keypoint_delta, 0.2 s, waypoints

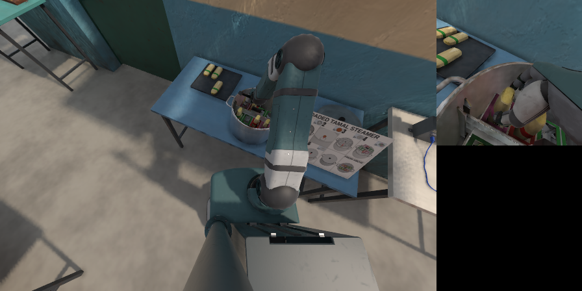R 176 731 637, -31 94 16, 47 0 88, 26, tips 15 18 124, 15 74 125, 6 44 65. Base. Head 0 66. Camera 890, 0 91 41, 100 0 0

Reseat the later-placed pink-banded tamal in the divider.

R500490500508500513494500487t500507499i500494499m500500500 B500500500
